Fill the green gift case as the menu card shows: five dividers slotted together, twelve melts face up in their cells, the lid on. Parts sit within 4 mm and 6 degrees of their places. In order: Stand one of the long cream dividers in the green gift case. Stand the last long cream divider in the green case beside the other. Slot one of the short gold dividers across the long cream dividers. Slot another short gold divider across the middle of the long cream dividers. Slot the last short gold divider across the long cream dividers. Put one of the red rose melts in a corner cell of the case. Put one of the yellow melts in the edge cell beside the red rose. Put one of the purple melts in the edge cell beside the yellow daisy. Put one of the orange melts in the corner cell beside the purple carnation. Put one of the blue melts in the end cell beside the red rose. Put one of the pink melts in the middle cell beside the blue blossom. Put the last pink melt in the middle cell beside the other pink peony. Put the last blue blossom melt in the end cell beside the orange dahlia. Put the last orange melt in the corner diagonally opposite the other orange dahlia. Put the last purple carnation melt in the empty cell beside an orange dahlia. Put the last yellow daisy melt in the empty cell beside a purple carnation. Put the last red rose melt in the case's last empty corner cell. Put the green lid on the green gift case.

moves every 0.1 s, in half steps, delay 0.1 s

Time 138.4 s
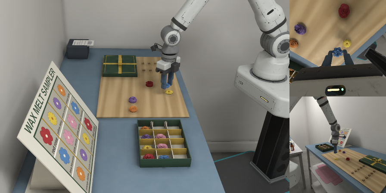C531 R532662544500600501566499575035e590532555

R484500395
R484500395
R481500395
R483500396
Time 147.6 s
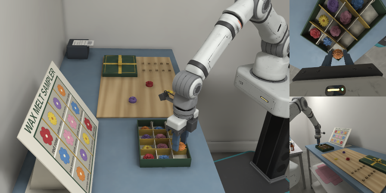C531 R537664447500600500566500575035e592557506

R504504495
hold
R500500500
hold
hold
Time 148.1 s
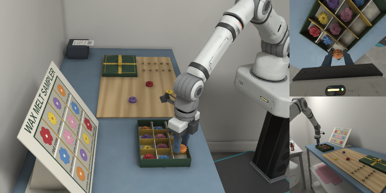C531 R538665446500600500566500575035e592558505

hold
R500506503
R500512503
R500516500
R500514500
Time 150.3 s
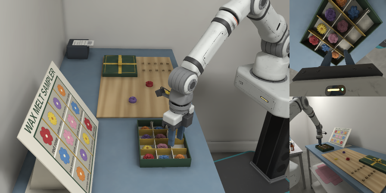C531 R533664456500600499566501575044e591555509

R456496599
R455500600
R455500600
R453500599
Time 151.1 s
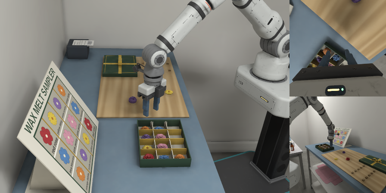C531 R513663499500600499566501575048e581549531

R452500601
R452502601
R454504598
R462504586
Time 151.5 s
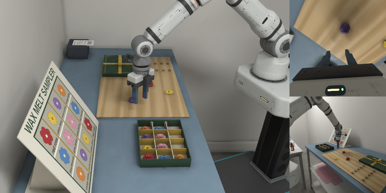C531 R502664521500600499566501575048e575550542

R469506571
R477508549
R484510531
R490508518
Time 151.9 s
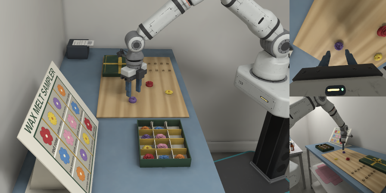C531 R496665534500600499566500575048e571553550

R495506512
hold
R500502500
R500502500
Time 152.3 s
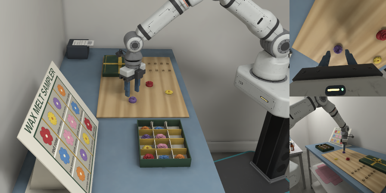C531 R495667536500600500566501575048e570554551

hold
hold
hold
R500508500
R500518500
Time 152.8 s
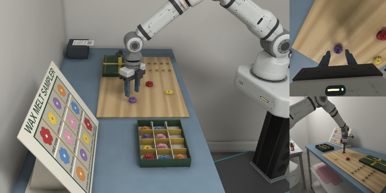C531 R494667536499600500566500575048e570554551

R500524500501498498500
R502524501
R502522501500500500500
R502518501
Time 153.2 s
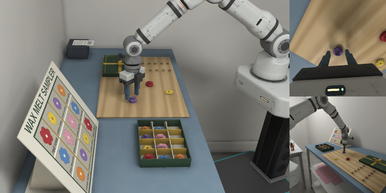C531 R494672536500600500565500576048e568557551

R500512500
R500506500
R500504500
R500502500500500500484
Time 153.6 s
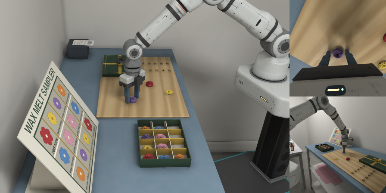C531 R494675536500600500566500575048e567558551

hold
hold
hold
hold
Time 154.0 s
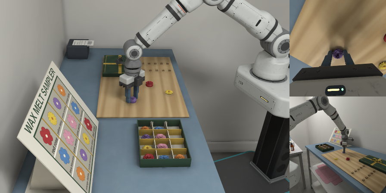C531 R494675536500600500566500575036e567558550

hold
R500490500500500500496
R501478498
R504464495
R509456486
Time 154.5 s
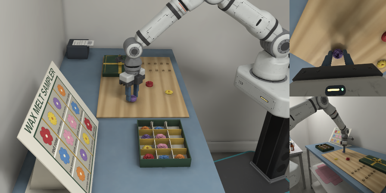C531 R495672536500600500566500575035e567557551

R518458466
R529464444
R540476424
R547486417
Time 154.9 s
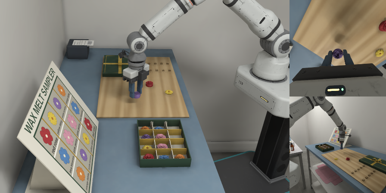C531 R499664527500600500566500575035e572551547

R549494411
R549498411
R549500411
R548498409
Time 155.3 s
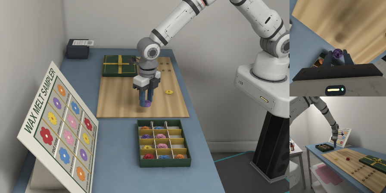C531 R510663508500600500566500575035e578548538

R549498408
R550500409
R549500411
R549500411
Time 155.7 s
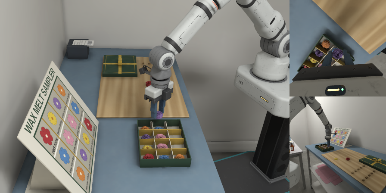C531 R521662488500600500566500575035e584547528

R549500411
R548502412
R542504423
R533506436
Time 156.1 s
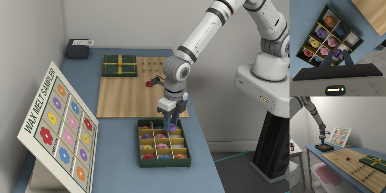C531 R532663469500600500566500575035e589548518

R523508457
R516508472
R509508484
R505506491
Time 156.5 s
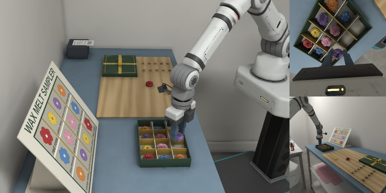C531 R537665461500600500566500575035e592550513

R503504497
R501502498
hold
hold
hold
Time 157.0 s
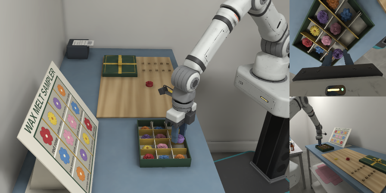C531 R537665460500600500566500575035e592551512

R500506503
R499512502
R499516502
R500514500
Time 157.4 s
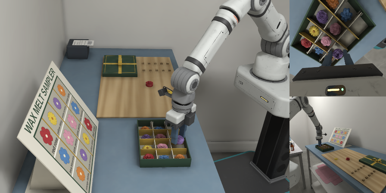C531 R537667460500600500566500575035e591552511

R500510500
R500508500
hold
R500502500500502500510
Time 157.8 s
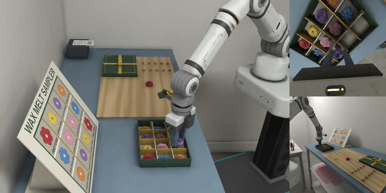C531 R537670460500600500566500575035e590553511

R500502500500502500503
hold
hold
hold
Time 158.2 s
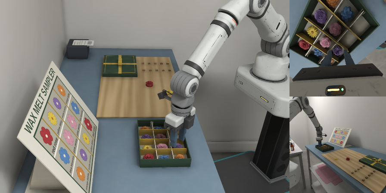C531 R537670460500600500566500575038e590554511

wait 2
R502488501
R502478504
R502474520
R499476541499500502510
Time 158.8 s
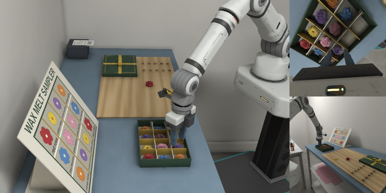C531 R537668460500600500566500575038e591552511

R498482564
R498488582
R500494597
R499496607
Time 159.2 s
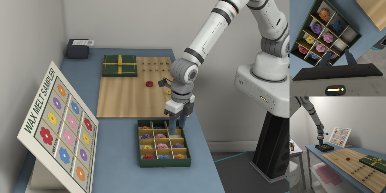C531 R537664473500600499566501575048e592545519

R501498611
R501500611
R499500609
R499498609
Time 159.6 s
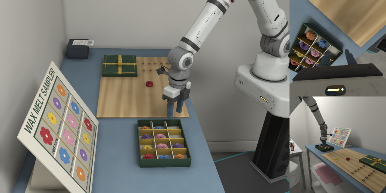C531 R536664496500600499566501575048e592538531

R499500609
R499500609
R499500609
R499500609501498498500
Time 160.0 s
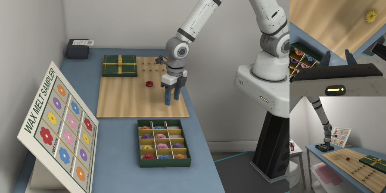C531 R535664520499600499566501575048e592533543

R499500609
R499502607
R499506594
R499508575
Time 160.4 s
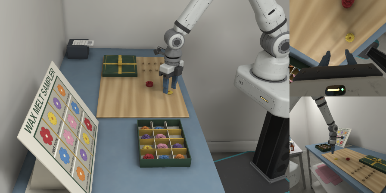C531 R535664544500600499566501575048e591531555

R499508554
R499508536
R499508520
R499508510
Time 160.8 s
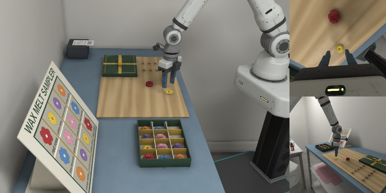C531 R534666557500600499566500575048e590532562

R500504506
R500502503
hold
hold
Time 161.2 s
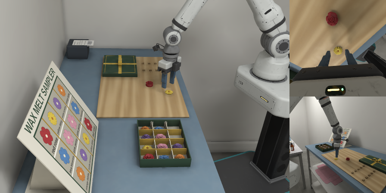C531 R534667558500600500566500575048e589532562

hold
R504510495
R508522494
R507530495
R503530497
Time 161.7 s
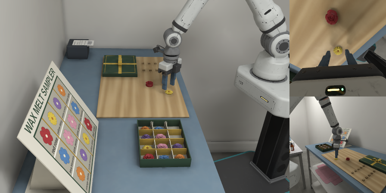C531 R535669557500600500566500575048e588533562

R500526500
R500518500
R500512500
R500506500
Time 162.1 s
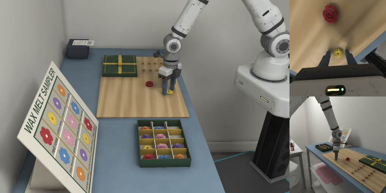C531 R535675557500600500566500575048e584536561

R500504500
hold
hold
R500500500500500500484
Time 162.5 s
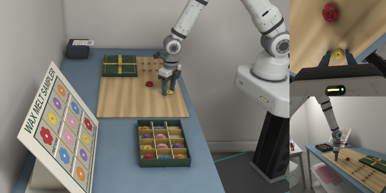C531 R535676557500600500566500575048e583537561

hold
hold
hold
hold
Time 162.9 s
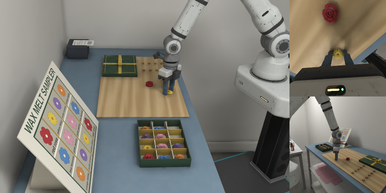C531 R535676557500600500566500575035e583537561

hold
R500490500500500500496
R501480498
R501466496
R500456487
R500454466
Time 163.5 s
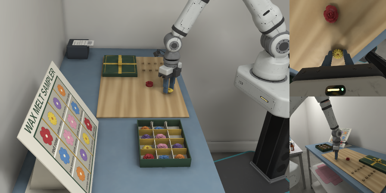C531 R535672557500600500566500575035e586535561

R501460443
R499472421
R499484408
R499492402500502500500
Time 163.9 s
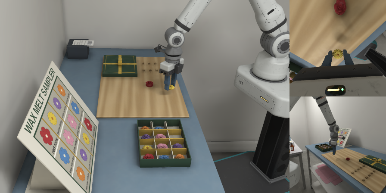C531 R536664545500600500566500575035e592531556

R500498401
R500500401
R499500399
R497498401
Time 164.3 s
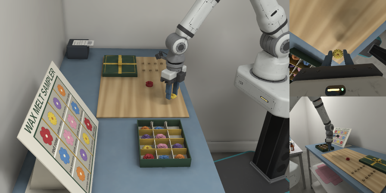C531 R536663524500600500566500575035e592533545

R499500402
R500500401
R500500401
R499502402
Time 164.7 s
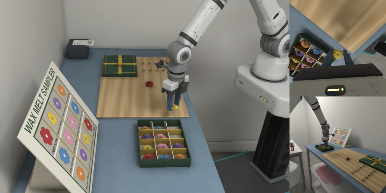C531 R536663502500600500566500575035e592536534

R499504405
R498504415
R498506431
R500508450
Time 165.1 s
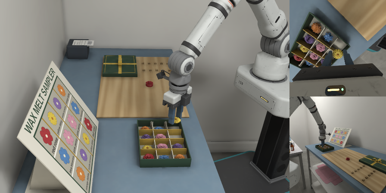C531 R536663482500600500566500575035e592542523

R501508467
R501508483
R499506492
R498504496
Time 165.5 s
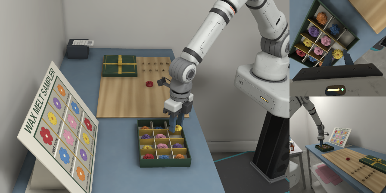C531 R536665474500600500566500575035e591546519

hold
hold
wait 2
R500506500
R499512502502498501500
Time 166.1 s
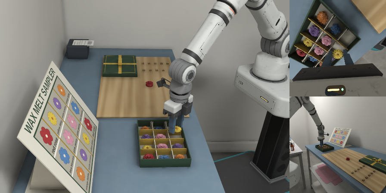C531 R536666473500600500566500575035e591546518

R499514502
R500512500500500500500
R502508501
R502506501
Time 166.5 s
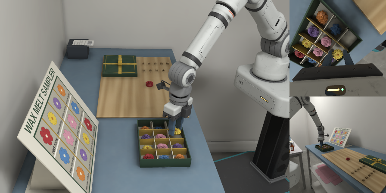C531 R536669473500600500566500575035e590548518

R500506500
R500504500500500500510
R500502500500500500503
hold
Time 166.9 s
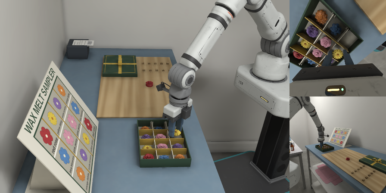C531 R536670473500600500566500575038e590548517

hold
hold
hold
hold
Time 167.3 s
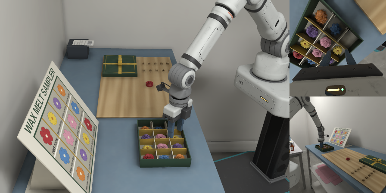C531 R536670473500600500566500575042e590549517

hold
hold
R500490500
R500482503
R497476513
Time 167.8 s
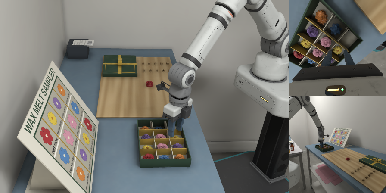C531 R536669473500600500566500575038e590548517

R495476527500498500510
R492480543500486500500
R488486558500472500500
R485490571500464500500
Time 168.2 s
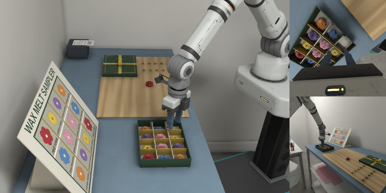C531 R534664480500600500560500580047e591544522

R484494581500464500500
R483496582500464500500
R483498582501464498500
R483500582501466498500
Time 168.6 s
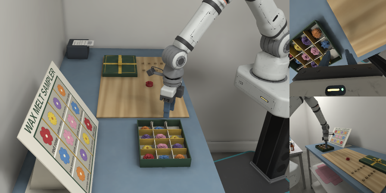C531 R530663497500600500537500593048e590540530

R483500582500466500500
R483500582500464500500
R484498581500464500500
R484498581500464500500
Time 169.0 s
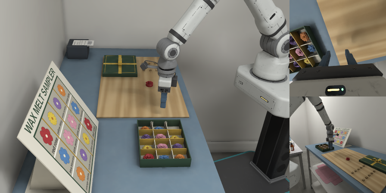C531 R526663515500600500511500599048e587538540

R483500582502464501500
R483500582503464500500
R483500582501466498500
R483500582500466500500
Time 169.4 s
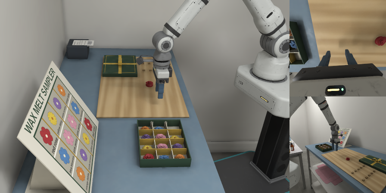C531 R522663533500600500484500599048e585537548

R483500582500464500500
R483498580500464500500
R483500580500464500500
R483502582500464500500
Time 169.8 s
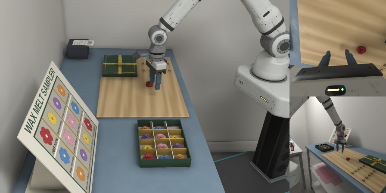C531 R518663551500600499458500591048e583537558

R484504581502464501500
R486506569502466501500
R489508556500466500500
R492508540500472500500
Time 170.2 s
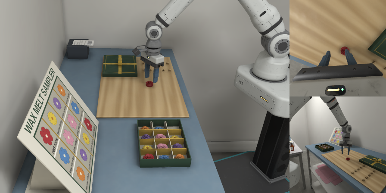C531 R515664567500600500436500577048e581539566

R494508526500480500500
R496508515503488500500
R498506506503492500500
R499504502500496500500
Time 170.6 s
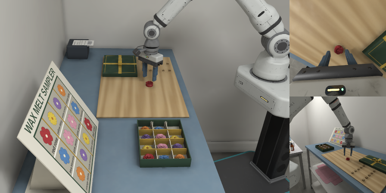C531 R513666572500600500426500567048e579541569

hold
R502500501
R500500500500498500500
R500500500
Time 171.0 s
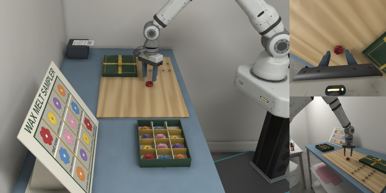C531 R513667572500600500425500566048e579541570

R500500500500500500500
hold
hold
R500508500
R499518502
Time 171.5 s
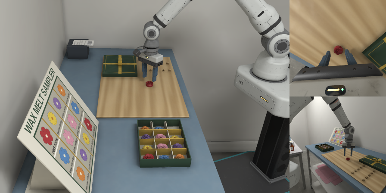C531 R513667572500600500425500566048e579541570

R499526502
R499526502
R500522500
R500518500
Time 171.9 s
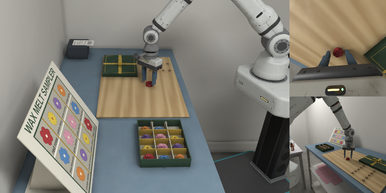C531 R513672572500600500425500566048e576544570

R500512500
R500506500
R502504501
hold
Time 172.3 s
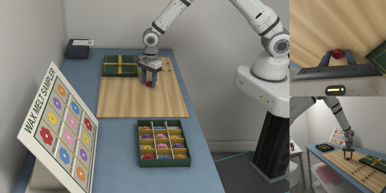C531 R513675572500600500425500566048e575545570

hold
R500500500500500500484
hold
hold
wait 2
